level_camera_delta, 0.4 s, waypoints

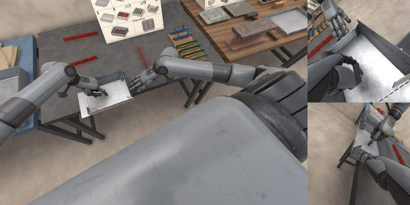R -27 637 388, 6 100 1, -99 6 -9, 29, tips 58 103 74, 34 146 93, 6 151 104, -22 144 97. L -322 634 338, -18 98 -8, -91 -20 -36, 0, tips 35 -77 94, 29 -109 121, 6 -41 64, -13 -37 59. Base. Camera 1459, 0 91 42, 100 0 0

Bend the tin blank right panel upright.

R488497500499495493501i500500499m500503496r500500500 L495517495497500507500t500500500i499507502m500500500r500500499 B500500500
